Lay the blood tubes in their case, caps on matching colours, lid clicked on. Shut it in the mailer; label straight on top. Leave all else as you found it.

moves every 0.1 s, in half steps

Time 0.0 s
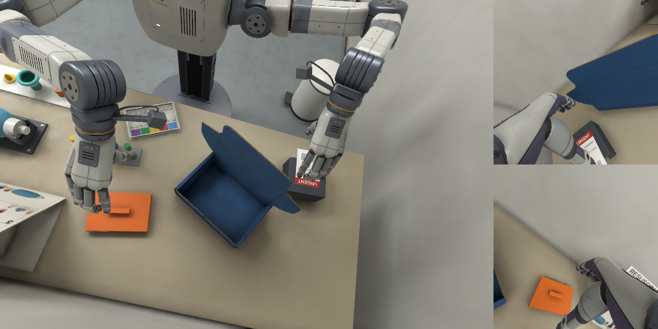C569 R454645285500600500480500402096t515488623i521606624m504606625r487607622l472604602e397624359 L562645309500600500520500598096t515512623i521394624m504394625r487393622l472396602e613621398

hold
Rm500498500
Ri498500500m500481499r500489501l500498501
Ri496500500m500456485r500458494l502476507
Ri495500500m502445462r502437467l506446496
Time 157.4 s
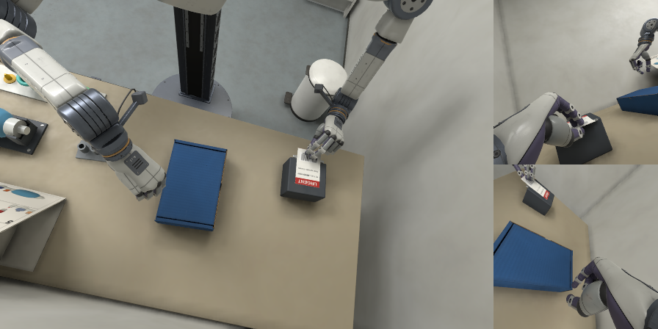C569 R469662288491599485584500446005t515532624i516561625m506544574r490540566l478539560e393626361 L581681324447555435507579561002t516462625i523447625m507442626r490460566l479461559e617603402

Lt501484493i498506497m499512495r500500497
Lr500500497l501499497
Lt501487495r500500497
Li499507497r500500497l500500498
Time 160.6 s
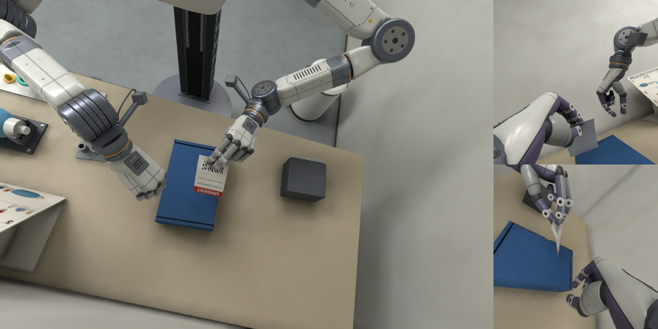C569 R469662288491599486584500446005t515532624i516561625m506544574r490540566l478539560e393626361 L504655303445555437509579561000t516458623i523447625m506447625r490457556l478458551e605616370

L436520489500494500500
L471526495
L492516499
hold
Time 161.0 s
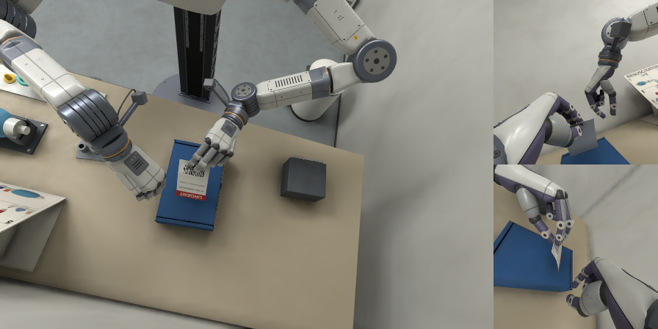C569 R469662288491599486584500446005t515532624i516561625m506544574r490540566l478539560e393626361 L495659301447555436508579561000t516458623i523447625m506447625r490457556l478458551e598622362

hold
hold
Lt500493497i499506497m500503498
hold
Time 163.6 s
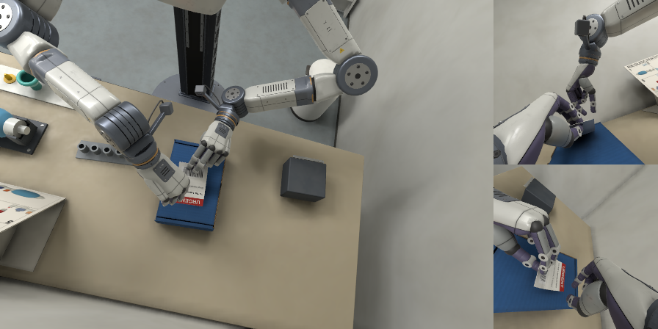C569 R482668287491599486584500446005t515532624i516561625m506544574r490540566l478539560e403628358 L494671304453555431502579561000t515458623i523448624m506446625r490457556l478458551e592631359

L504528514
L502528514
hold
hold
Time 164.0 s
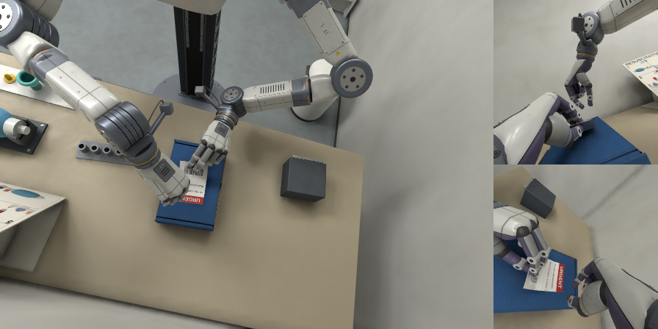C569 R482668287491599486584500446005t515532624i516561625m506544574r490540566l478539560e403628358 L494676307454555431502579561000t515458623i523448624m506446625r490457556l478458551e591633360

L500500500
hold
hold
R526516501 Lt500497499i500503499m500502499
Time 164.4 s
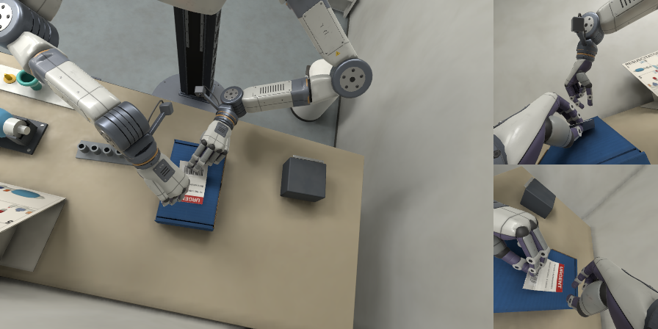C569 R482668287491599486584500446005t515532624i516561625m506544574r490540566l478539560e403628358 L494676307454555431502579561000t515458623i523448624m506446625r490457556l478458551e591633360

R551532502 Lt500501500i500501500m500501500
R559544505 Lt500502500i500498500m500498500
R547544503 Lt500504500i500496500m500495500
R524546501 Lt500504500i500495500m500495500
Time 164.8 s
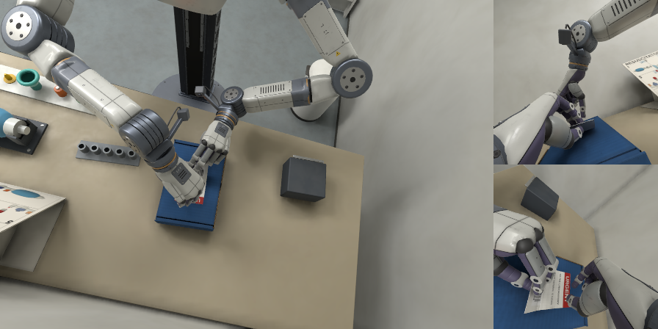C569 R491675288491599486584500446005t515532624i516561625m506544574r490540566l478539560e411632358 L494676307454555431502579561001t515461623i523446624m506444625r490457556l478458551e591633360

R508540499
R500526500 Lt500502500
hold
R500510500
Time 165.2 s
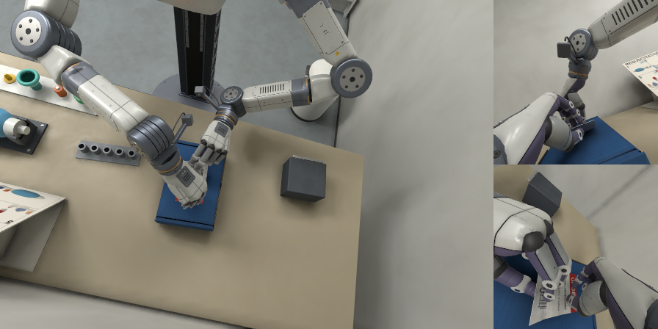C569 R493680288491599485584500446005t515532624i516561625m506544574r490540566l478539560e413634359 L494676307454555431502579561007t515464623i523442624m506441625r490457556l478458551e591633360

R500514500e498500500
R498516500
L500502498
hold
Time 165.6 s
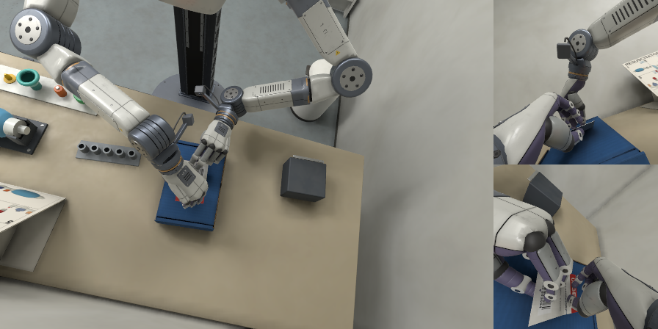C569 R493680288491598485584500446005t514532624i516561625m506544574r490540566l478539560e413633358 L494676307454555430502579561007t515464623i523442624m506441625r490457556l478458551e591633360

Lt501500500
Rt502500501
hold
L500502504
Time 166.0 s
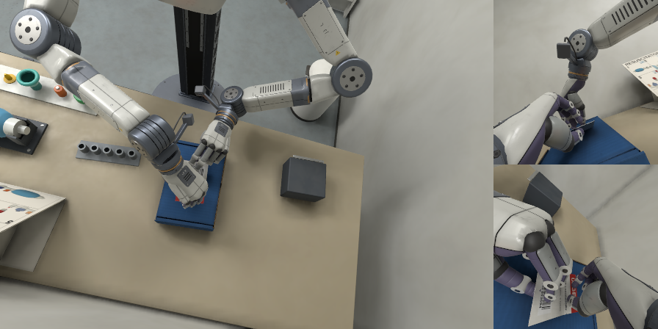C569 R493680288491598485584500446005t514533624i516561625m506544574r490540566l478539560e413633358 L494676307454555430502579561007t515464623i523442624m506441625r490457556l478458551e591633360

Rt503499500 L501502510
hold
R498514498500500500500 Lt502499500
hold
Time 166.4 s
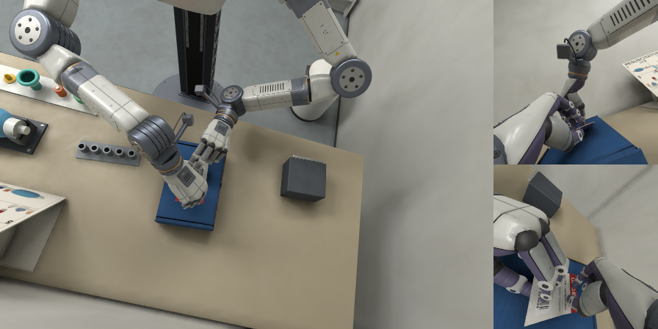C569 R493680288490598485584500446005t515532624i516561625m506544574r490540566l478539560e413633358 L494677308454555430502579561008t514465623i523442624m506441625r490457556l478458551e591634360

L502498504
Rt501505499i500496499m500500499r500500499l500500499
Rt501507498i501493498m500500497r500500497l501500497 Lt502499499
hold
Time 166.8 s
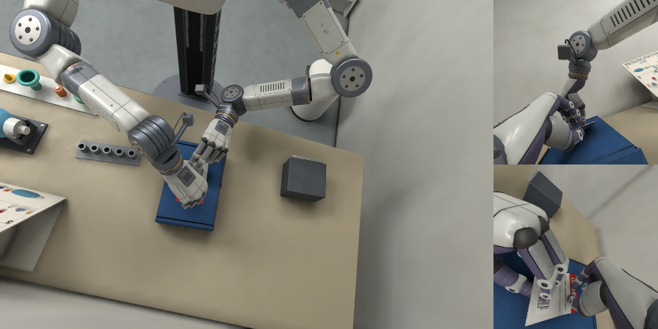C569 R493680288490598485584500446003t514533624i516558624m506544573r490540565l479539559e413633358 L494676308454555430502579561008t515464623i523442624m506441625r490457556l478458551e591634360

R498504504t501499501i500504501m500500501r500500501l500500501 L507490509t501499499
R501488512i499506502l500500502 L523476524t499501501i500498501m500498500r500502504l501501504
R503482528t502495502 L545454523502500500500t499515502i500486501m500486500r500501503l500501503
R507486545t501497501 L566430511504500502500t499516501i500484501m500485500r500502507l501502505e566430549
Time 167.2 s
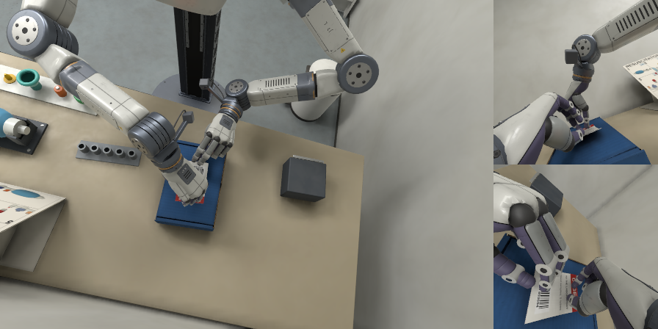C569 R493679290490598485584500446005t515532624i516561625m506544574r490540566l479539559e411633358 L498672312454556431502579562014t516467624i523438625m506437625r490458559l478459553e596630364

R507506547t500499500 L579420485507504507500r500501504l500501503
R503522530t500501500 L587428466513506513500t499506500r500500504
R501526510 L580446457517508512500r500500502l500500502
L564460463517506510500r500500502
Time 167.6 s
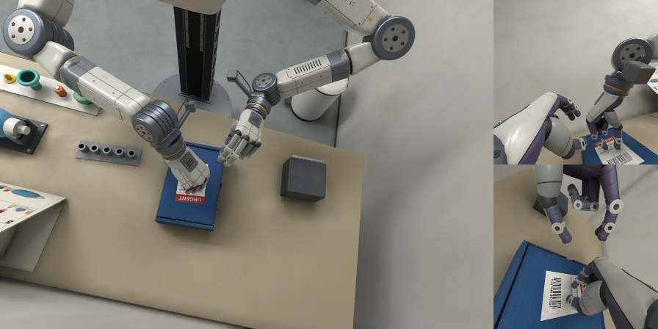C569 R494680296491598485584499446006t515531625i516561625m506544574r490540566l479539559e408636360 L514658307448558437499574568039t515480624i523426626m506426625r490459564l478461557e609614378

Rt500501500 L539478475511504507500r500500502l501500502
L519492486r500500502
Rt502501500 Lr500501501l501500501
Ll500500501
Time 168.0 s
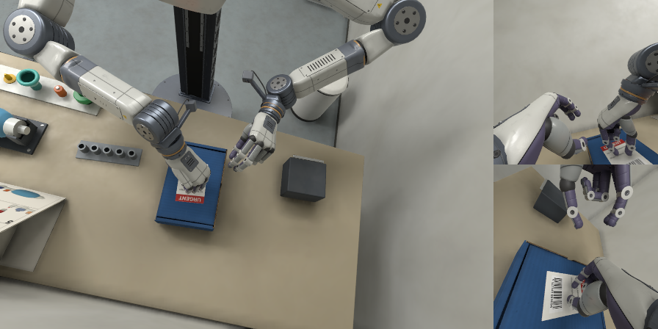C569 R494680297491598485584500446005t514532625i516561625m506544574r490540566l479539559e408636360 L519655305445559441498570571040t515481624i523426626m506426625r490459566l479461559e612611383

R498506504
R502490514t503501500
R503484530t503500500
R507488547
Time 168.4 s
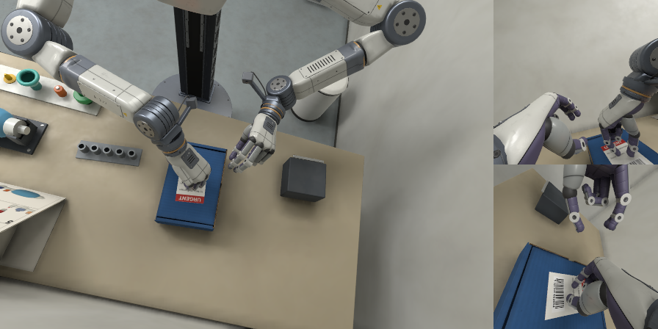C569 R494679299490598485584500446004t516533624i516561625m506544574r490540566l479539559e407636360 L519655304445559441498570571040t515481624i523426626m506426625r490460566l478461559e612611383

R505506548t500499500
R505522530t499499500
R501524508
R502516502t499500500
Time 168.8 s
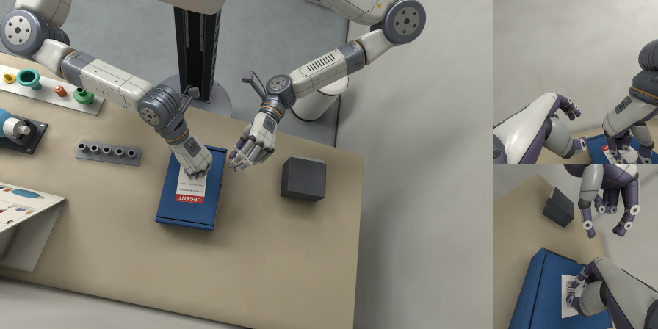C569 R495680306491598485584499446006t515532624i516561625m506544574r490540566l479539559e405638362 L519655305445559440498571571040t515481624i523426626m506426625r490460566l478461559e612611383

hold
R498514498
hold
hold
Rt503500501
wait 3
Rt504500500
hold
L502502496
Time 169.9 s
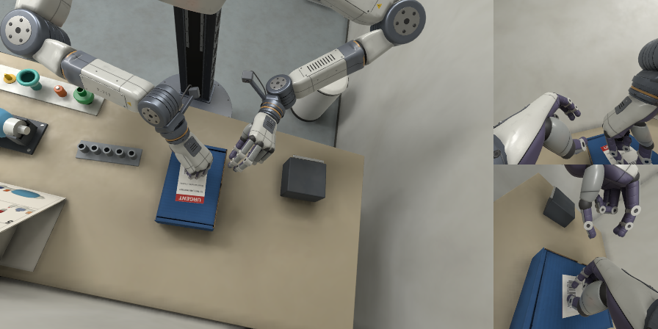C569 R495680306491598485584500446005t514532624i516561625m506544574r490540566l479539559e405638362 L519655305445559440498571571040t515481624i523426626m506426625r490460566l478461559e612611383

L501502494
hold
L500502496
Rt504500500
hold
R500508498t504494500i499506500
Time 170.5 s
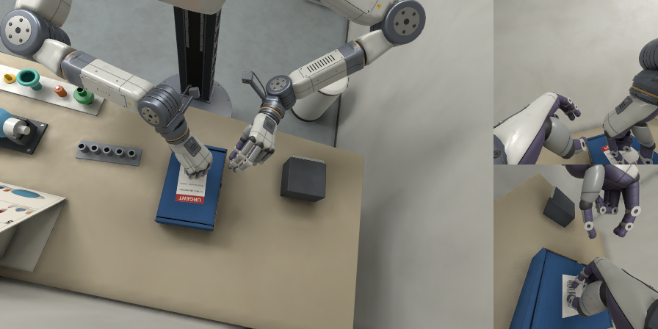C569 R495680306491598485584500446005t514532624i516561625m506544574r490540566l479539559e405638362 L519655304445559440498571571040t515481624i523426626m506426625r490460566l478461559e612611383

R498480498t504484500i499513500
R494446497t504482501i499514500e492466487
R472412487t501488500i500509500
R449404480t497498500i500502500
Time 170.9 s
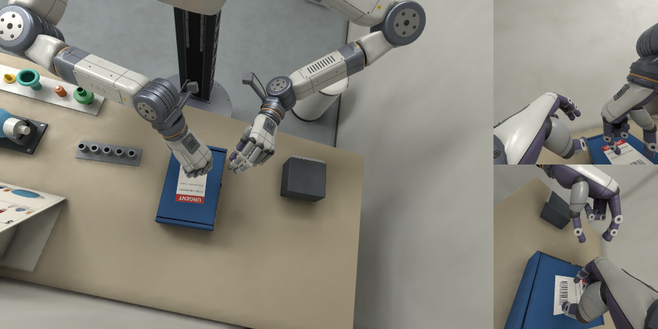C569 R493671305490598485584500446028t518516624i515575626m506544574r490540566l479539559e403633360 L519655304445559440498570571040t515481624i523426626m506426625r490460566l478461559e612611383

R431410474t497503500
R426420472
R439438475
R458456483
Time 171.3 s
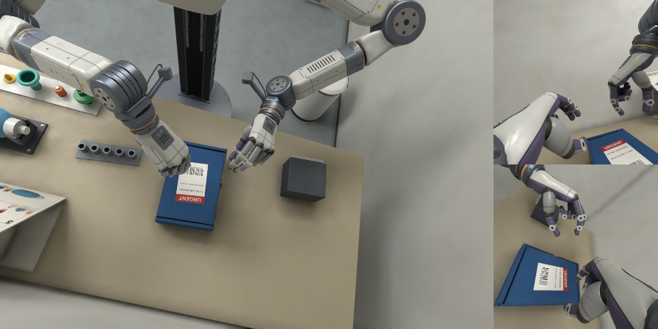C569 R480656300491598485584500446025t515519624i515574626m506544574r490540566l479539559e394625360 L519655304445559440498570571040t515481624i523426626m506426625r490460566l478461559e612611383

R479478492
hold
R500500500
hold
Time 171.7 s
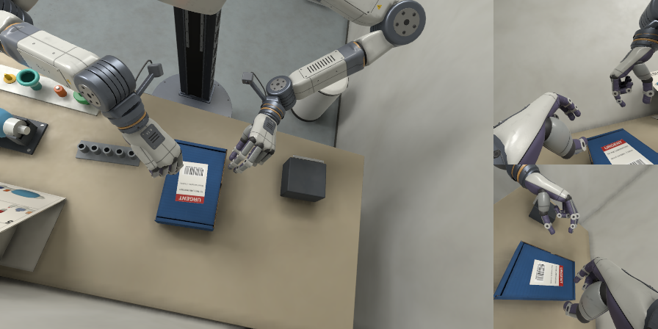C569 R477653299491598485584500446025t515519624i515574626m506544574r490540566l479539559e393623360 L519655304445559440498570571040t515481624i523426626m506426625r490460566l478461559e612611383

hold
hold
hold
hold
